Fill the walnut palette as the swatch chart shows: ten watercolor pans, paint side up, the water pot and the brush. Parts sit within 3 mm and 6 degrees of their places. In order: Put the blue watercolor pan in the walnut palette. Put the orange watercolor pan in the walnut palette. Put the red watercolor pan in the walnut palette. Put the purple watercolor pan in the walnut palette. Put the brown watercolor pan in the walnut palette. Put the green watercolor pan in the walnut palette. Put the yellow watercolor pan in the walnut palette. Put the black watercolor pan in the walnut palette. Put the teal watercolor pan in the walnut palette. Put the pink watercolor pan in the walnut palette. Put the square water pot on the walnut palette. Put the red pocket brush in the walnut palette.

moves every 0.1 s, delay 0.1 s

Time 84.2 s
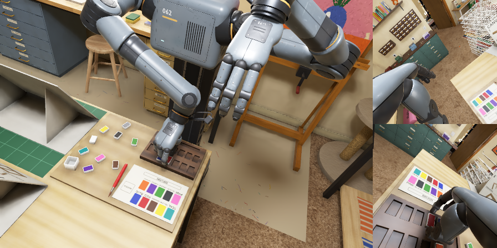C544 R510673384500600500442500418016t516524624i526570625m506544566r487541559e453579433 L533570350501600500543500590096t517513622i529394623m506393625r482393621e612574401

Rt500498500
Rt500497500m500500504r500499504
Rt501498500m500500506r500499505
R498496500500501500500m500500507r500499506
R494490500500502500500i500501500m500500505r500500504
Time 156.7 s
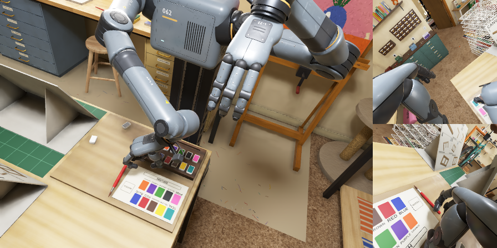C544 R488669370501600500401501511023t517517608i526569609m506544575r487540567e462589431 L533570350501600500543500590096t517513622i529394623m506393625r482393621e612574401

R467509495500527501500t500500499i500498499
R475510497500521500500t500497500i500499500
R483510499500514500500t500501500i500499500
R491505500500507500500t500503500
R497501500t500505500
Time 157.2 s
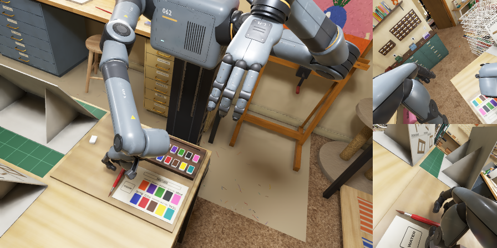C544 R472674368500600500415500552016t517522608i526565609m506544575r487540567e465598432 L533570350501600500543500590096t517513622i529394623m506393625r482393621e612574401

Rt500501500i500499500
Rt501503499i500497499m500500498r500500498
R500501500t500500499i500499500m500500501r500499500
R500509500t500502499i500498499m500500499r500500499
R499516500t500501501i500502501m500500501r500500501
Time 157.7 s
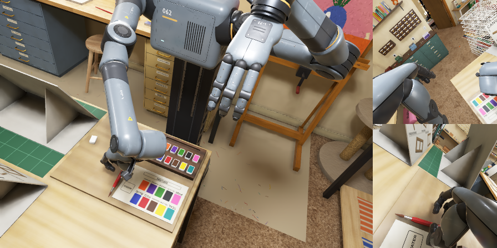C544 R472674368500600500416500554010t518527607i525563608m506544574r487540566e465598432 L533570350501600500543500590096t517513622i529394623m506393625r482393621e612574401

R500514500t500501501
R500509500
R500507500
R500506500
hold
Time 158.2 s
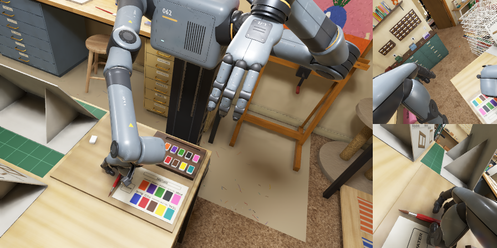C544 R472680367500600500416500554010t517528608i526565609m506544575r487540566e469602432 L533570350501600500543500590096t517513622i529394623m506393625r482393621e612574401

hold
hold
Rt500502500i500497500
Rt500504500i500495500
Ri500495500
Ri500495500
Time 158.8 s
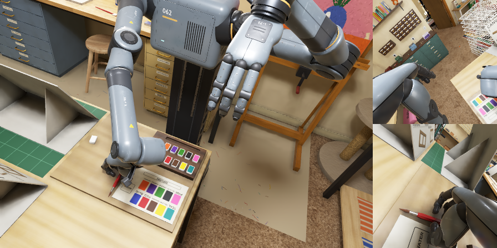C544 R472681367500600500416501554007t517530607i525562609m506544575r487540567e469603433 L533570350501600500543500590096t517513622i529394623m506393625r482393621e612574401

Ri500495500
R500501501t500501501i500495500
Rt500503501i500495500
Rt500499500i500499499
Rt500501499i500498498m500500499r500500499
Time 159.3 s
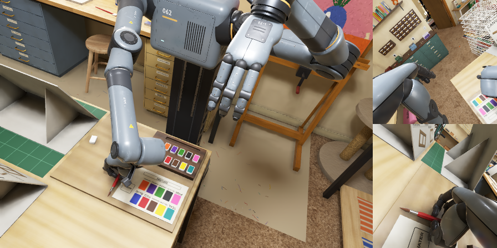C544 R472681367500600500416500554000t517533608i525555610m506544575r487540567e469603433 L533570350501600500543500590096t517513622i529394623m506393625r482393621e612574401

Rt500503498i500497497m500500497r500500497
R500499500
R500493500i500497499m500500497r500500497
R502486502500498501500t501503499m500500497r500500497
R510481507500492501500m500500497r500500497
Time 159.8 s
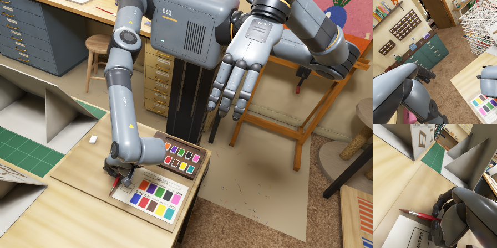C544 R472680367500600500416500554000t517533607i525554608m506544572r487540563e468602432 L533570350501600500543500590096t517513622i529394623m506393625r482393621e612574401

R518479513499485501500t501504499i500496499m500500497r500500497
R525480520499478502500m500500497
R531483524499473503500e480476502
R534487526500471503500m500500497r500501499e489482501
R535491526500471502500e495482500
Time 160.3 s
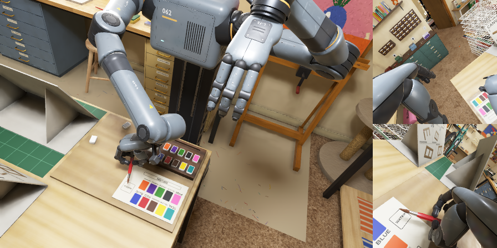C544 R482670376497600498403498525000t517534607i525554609m506544567r487540560e456590432 L533570350501600500543500590096t517513622i529394623m506393625r482393621e612574401

R535494526500471502500e500483500
R534496526500471503500r500501499
R534497526500471503500
R535499525499471502500
R535502525499471502500
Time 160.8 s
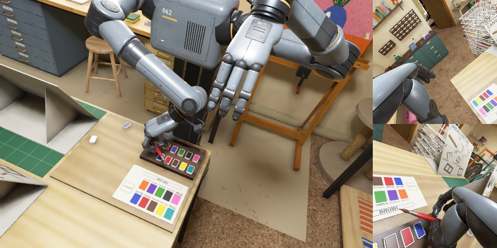C544 R500667390494600494405493470000t517534607i525554609m506544565r487542558e456581432 L533570350501600500543500590096t517513622i529394623m506393625r482393621e612574401

R534505525500471502500
R530508522500474502500
R525511518499479501500
R517514513499486501500
R510515508500491501500
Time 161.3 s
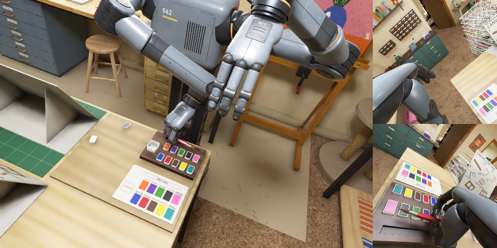C544 R517670402495599490431489428000t517534607i525554609m506544565r487542558e464577431 L533570350501600500543500590096t517513622i529394623m506393625r482393621e612574401

R504510503
R501503501
R500500500500500499500
hold
hold
